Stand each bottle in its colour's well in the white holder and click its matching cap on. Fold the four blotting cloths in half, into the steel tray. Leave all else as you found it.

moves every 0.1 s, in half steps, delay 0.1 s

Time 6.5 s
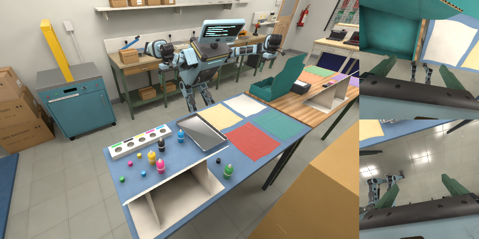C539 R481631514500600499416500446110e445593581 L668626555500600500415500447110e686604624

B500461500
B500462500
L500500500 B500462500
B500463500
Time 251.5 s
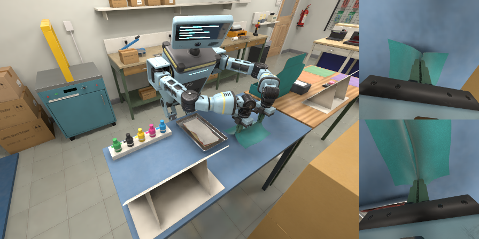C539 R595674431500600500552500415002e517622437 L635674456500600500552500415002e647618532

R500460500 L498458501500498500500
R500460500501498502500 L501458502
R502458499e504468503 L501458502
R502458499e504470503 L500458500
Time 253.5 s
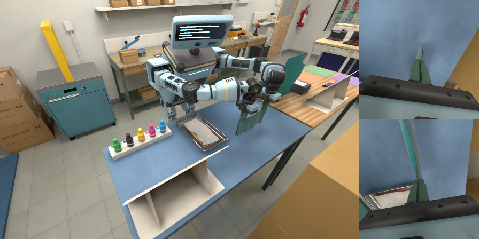C539 R595651431499600500554501416002e519609438 L635651456500600500554500416002e647607532

B493480501
B491475501
B490471501
B490468501
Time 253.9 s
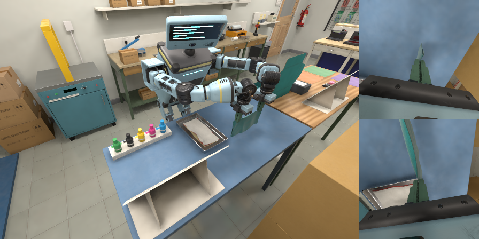C539 R585651428499600500554501416002e511609436 L625651454500600500554500416002e639607530

B489466501
B489465501
B489466500
B489469500
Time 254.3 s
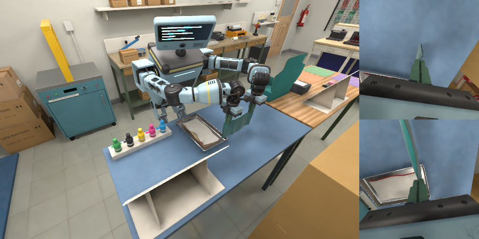C539 R570651425499600500554501416002e496609432 L610651450500600500555500416002e624607527

B490472501
B492476501
B494482501
B496488500
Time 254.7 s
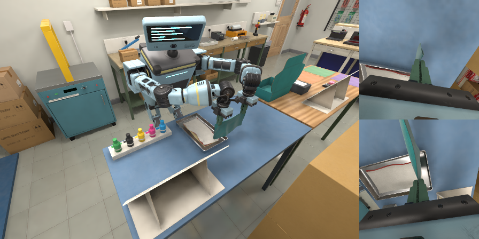C539 R558651422499600500554500416002e483609429 L598651448500600500555500416002e611607524

B498494500
hold
hold
hold
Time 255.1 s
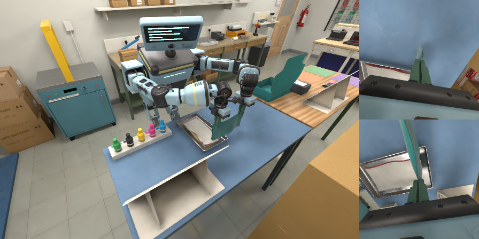C539 R556651421499600500554501416002e480609428 L596651447500600500555500416002e608607523

hold
hold
hold
hold
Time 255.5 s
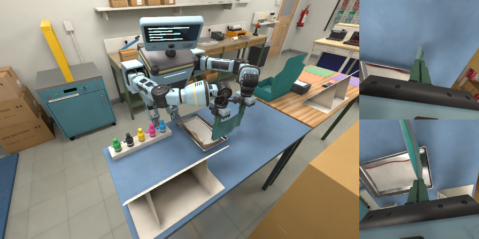C539 R556651421499600500554501416002e480609428 L596651447500600500555500416002e608607523

R502500499500494500500 L495500507500494500500
R502500499500488500500 L490500515500488500500
R503500501500482500500 L485500522500482500500
R503500501501478497500 L481500527500478500500
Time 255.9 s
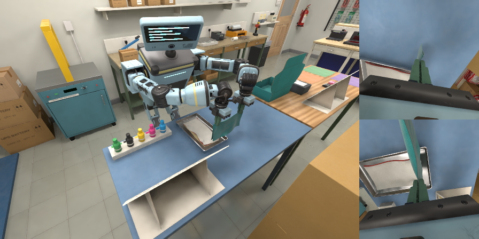C539 R557651421499600500559501419002e480609428 L595651449500600500560500420002e609607524

R504500500501476497500 L477500529502478499500
R504500500499476498500 L477500529502476499500
R505500502500476500500 L476500527500476500500
R506500503502474499500 L474500528500476500500
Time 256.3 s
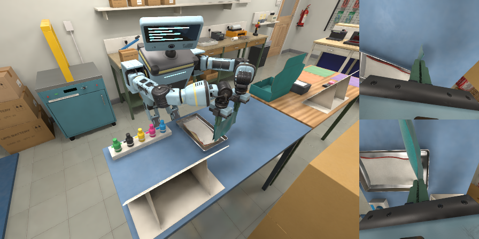C539 R558651421501600500573500431002e481609428 L590651455501600500573499432002e611607528

R506500503502474499500 L474500528502476499500
R506500503499476498500 L476500527502476499500
R508500502499476498500 L475500525500476500500
R509500504501476497500 L475500525500476500500
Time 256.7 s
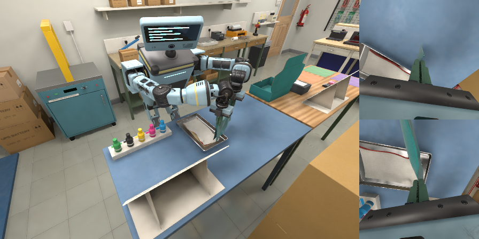C539 R559651422501600500584499446002e482609429 L584651461502600501584499446002e612607532

R510500506501476497500 L472500524502476499500
R508502507501476497500 L471500523502476499500
R508500507502476499500 L473500522502476499500
R510500506501476497500 L473500522501476497500
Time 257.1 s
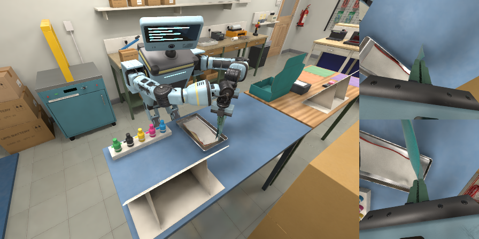C539 R561651423503600502593498463002e483609430 L578651467502600501593498462002e613607534

R511500508501476497500 L472500520501476497500
R510500510501476497500 L471500518501476497500
R510500510501476497500 L471500518501476497500e498490496
R510500510500476496500 L471500518501476497500e498488496
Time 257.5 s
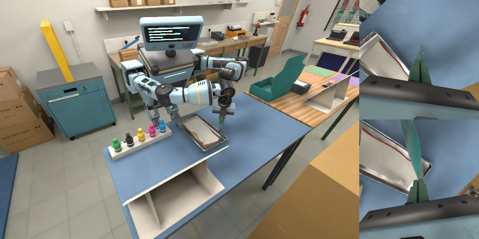C539 R563651425504600503598497480002e485609432 L572651471504600502598496480002e613607534

R509500513500476496500 L470498516502476499500
R509500513501476497500e505494504 L470500516502476499500
R512500514501476497500 L472500515501476497500
R512500514500476496500 L471500514502476495500
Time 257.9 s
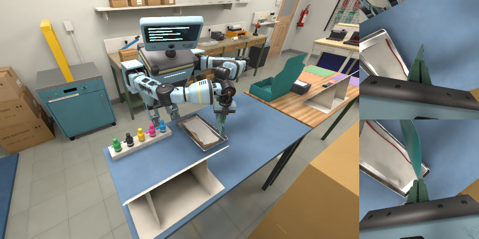C539 R565651428506600504600494499002e486609432 L566651475505600504600495498002e612605532

R510500518500476496500 L470500512502476495500
R510500518500476496500 L470500512500476496500
R510500518502476495500 L470500512501476497500
R511500519502476495500 L471500514501476497500
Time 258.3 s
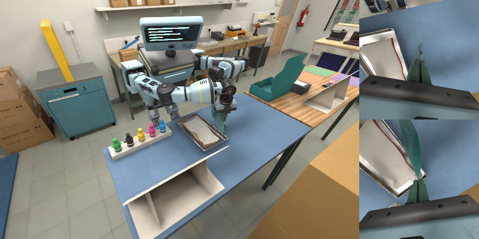C539 R568651431508600505598491517002e487609433 L560651478509599505598491517002e611604529

R511500519500476496500 L472500511500476496500
R509500520500476496500 L473500508500476496500
R510502518499476494500 L474504503502476495500
R512508514501478493500 L477508499501476493500
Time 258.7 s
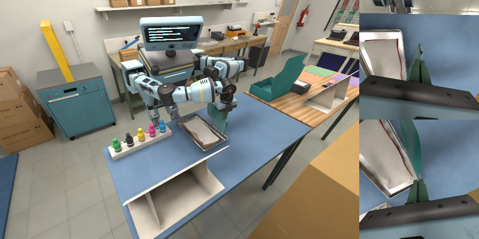C539 R570651436511599507593488534002e487610434 L554651480511599507593488534002e609603525

R514518513501478493500 L477516496499476494500
R514526513499478494500 L479524495499478494500
R510526510500482496500 L484526495500482496500
R507518505501486497500 L490520494501488497500
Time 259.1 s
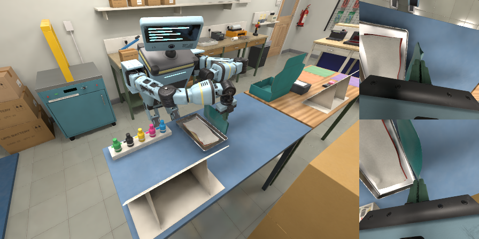C539 R573656438514599509585484549002e488613435 L549655479514599509585483549002e605603519

R503508501 L495510496500494500500
hold
hold
R500502500 L498500501
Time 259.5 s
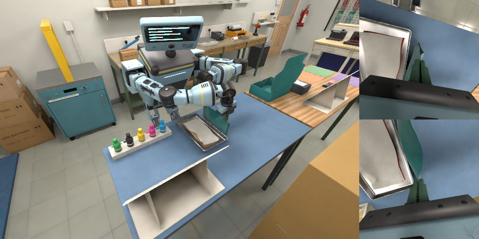C539 R573657439514598510583483553002e488614435 L548657478514599509583483553002e604604517

hold
R500500500 L500500500
hold
hold
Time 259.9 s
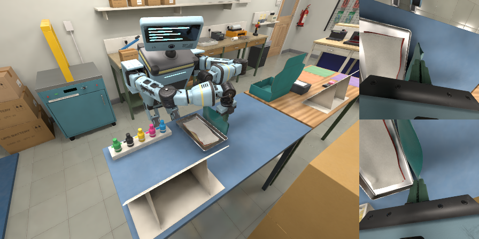C539 R573657439514599510583483553002e488614435 L548657478514599509583483553002e604604517

hold
hold
hold
hold
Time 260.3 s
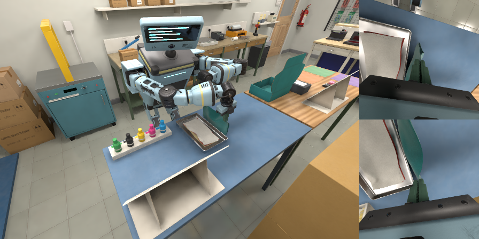C539 R573657439514598510583483553002e488614435 L548657478514599509583483553002e604604517

hold
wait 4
R490502494499500498500 L490502494501500497500
R480506488501500497500e475502475 L480504488e481492474
R471508481503500496500 L471508481503500496500
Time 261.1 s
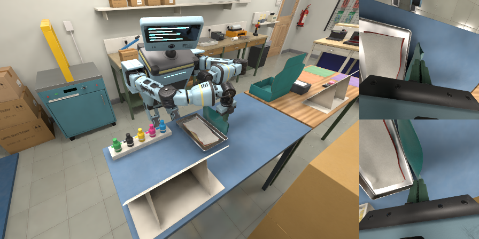C539 R573657438515598509583483553002e487614434 L547657478515598510583482553002e603604516

R465510478504500495500 L465512478503500496500
R463514479504500495500 L463514479504500495500
R463514479504500495500 L464514476502500495500
R465516478504500495500 L465516478502500495500e460486460
